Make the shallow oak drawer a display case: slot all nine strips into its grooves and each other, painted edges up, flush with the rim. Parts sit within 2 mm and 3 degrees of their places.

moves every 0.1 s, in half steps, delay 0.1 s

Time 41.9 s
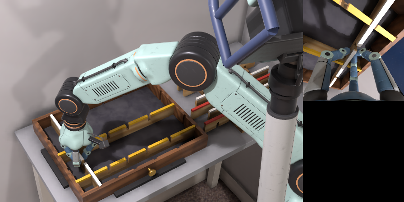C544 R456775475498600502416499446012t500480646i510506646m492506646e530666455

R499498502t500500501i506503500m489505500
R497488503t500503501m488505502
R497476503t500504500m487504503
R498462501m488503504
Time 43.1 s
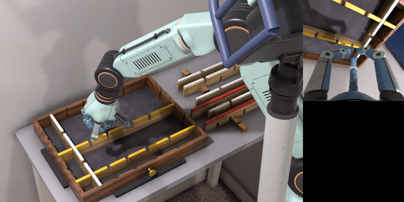C544 R474752488475596513409481464021t500482646i516509646m484510647e557642454

R595464560505530518500
R594472557506530516500
R592476557506530514500
R594480557505532512500
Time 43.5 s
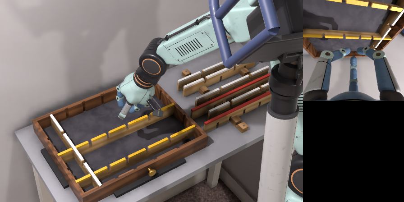C544 R494745501466591524406469485021t500482646i516509646m484509646e574633452

R595484556504532507500
R595488556503530505500
R595492556501530504500
R596494556499532502500
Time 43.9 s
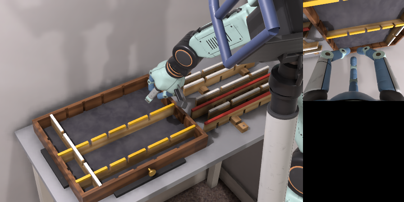C544 R513742512467589532407464503021t500482646i516509646m484509646e583630449

R595498554498532499500
R597502554496532499500
R598506552492530498500
R598510552491530495500
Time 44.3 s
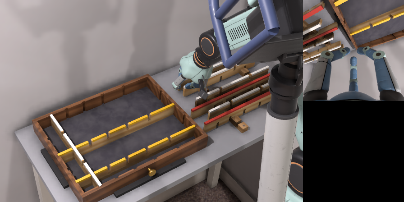C544 R534742524474589537411463526021t500482646i516509646m484509646e588628447

R598514552490532493500
R598520550487532494500
R600522551485532494500
R602528551481532493500
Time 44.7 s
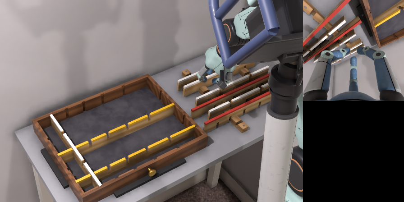C544 R559746537486594532420470552021t500482646i516509646m484509646e589630454

R600532551479532492500
R601538549479532494500
R599542546479530494500
R588544541476526495500
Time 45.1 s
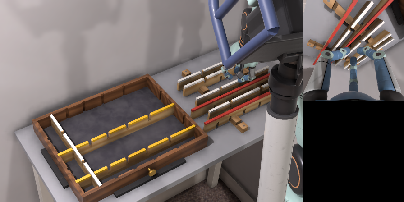C544 R578753545495598521432481571021t500482646i516509646m484509646e589634464

R574546533476522495500
R555548526476518495500
R538544519480512497500
R518526509488506499500
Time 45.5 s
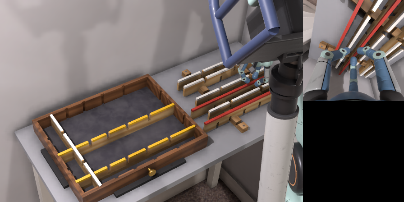C544 R593763552500600503444497583021t500482646i516509646m484509646e593643481

R506508502
R500500500
hold
R500504500
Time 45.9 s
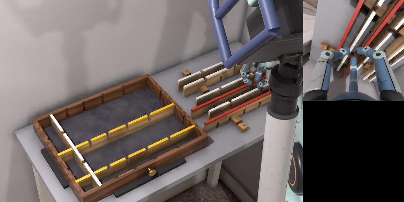C544 R595765552500600500445500584021t500482646i516509646m484509646e594646486

R500522500
R500538500
R499538502
R499528502t500504500i497498500m504497500
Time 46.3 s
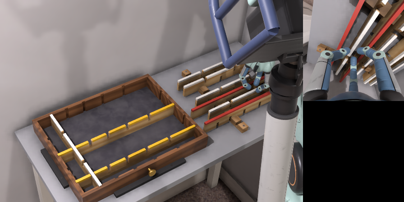C544 R595770552500600500445500584021t500482646i516509646m484509646e593648488

R500518500
R500510500t500504500m504497500
Rt500505500i497498500m505498500
Rt500499500i497498501m505497500
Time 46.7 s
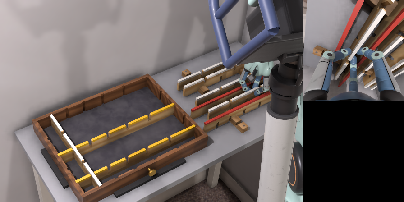C544 R595774553500600500445500583013t500486647i513508646m488507647e593650490

Rt500499500i496498501m505497500
Ri495497500m505496499
Ri494497499m506496499
Ri494496499
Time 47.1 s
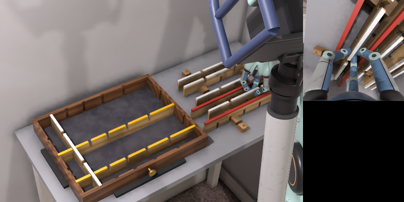C544 R595774553500600500445500583008t500484647i509506647m492505647e593650490

Rt500502499i498498499m502498499
Rt500513494i487492491m514491490
R500498500t500523487i475485479m525485478
R500490500t500529481i468481469m532481468
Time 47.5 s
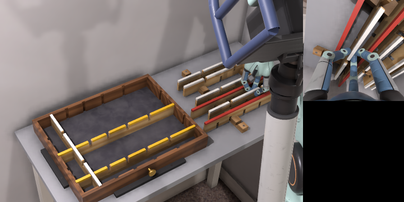C544 R595774553500600500445500583003t500485647i506504646m495504646e593650490

R500480500t500528482i469482470
R500466500i470482471m531481470
R500454500
R500444500
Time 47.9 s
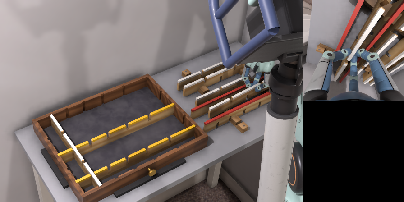C544 R595767553500600500445500583002t500486646i506504645m496504646e593647487

R498442499500502500500
R486460492500506500500
R469480483500510500500
R451488474500518500500
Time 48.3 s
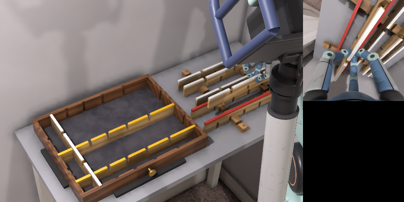C544 R593758551500600500448500585002t500486646i506504645m496504646e593643482

R433488465500524500500
R415490453500530500500
R402490448499534502500
R397492444499536502500
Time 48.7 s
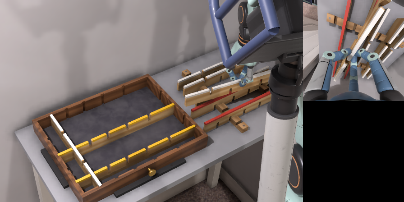C544 R574756541500600501469499595002t500486646i506504645m496504646e587639473

R395494444499538502500
R395494444499538502500
R395494444499538502500
R395496444499536502500
